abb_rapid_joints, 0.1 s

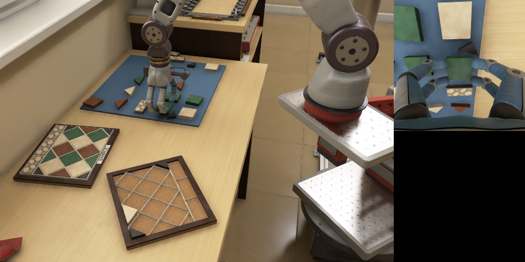R joints 37 38 114 0 29 -84, 713 -304 28, 0 0 -100, 69 73 0, 40, tips 19 -28 131, 18 28 130, -18 28 130, -18 -27 130. Torso joints 317. Base. Camera 1085 645 670, -37 -72 -59, -89 46 0
MoveAbsJ [37.1,37.5,113.7,0.2,29.1,-83.9], vmax, fine, tool0;
g_MoveTo 40.2;
Set_thumb [18.8,-28.0,130.7];
Set_index [18.4,28.2,130.2];
Set_middle [-18.4,28.1,130.0];
Set_ring [-18.4,-27.4,130.0];
Set_torso [317.2];
Set_base [0.0,0.0,0.0];

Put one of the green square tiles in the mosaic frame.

MoveAbsJ [34.8,35.0,114.0,0.2,31.3,-80.6], vmax, fine, tool0;
g_MoveTo 25.1;
Set_thumb [18.7,-23.3,128.8];
Set_index [18.4,23.0,128.4];
Set_middle [-18.4,23.1,128.3];
Set_ring [-18.4,-23.9,129.2];
Set_base [0.0,-0.1,0.0];
